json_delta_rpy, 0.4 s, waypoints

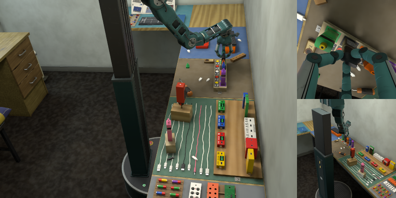R 451 330 120, 0 0 -100, -8 -100 0, 20, tips 0 -15 151, 17 10 151, -17 10 151. Base. Camera 263 -1433 1148, -15 78 -61, 99 11 -10

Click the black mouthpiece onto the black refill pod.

{"arm": {"position": {"x": -2.6, "y": -3.8, "z": -18.9}, "rotation": {"roll": 0.0, "pitch": 0.5, "yaw": 0.0}, "grip": 0.03, "thumb": {"thumb_x": 0.0, "thumb_y": 20.4, "thumb_z": -11.4}, "index": {"index_x": -31.6, "index_y": -14.7, "index_z": -20.4}, "middle": {"middle_x": 31.0, "middle_y": -15.0, "middle_z": -21.9}}}
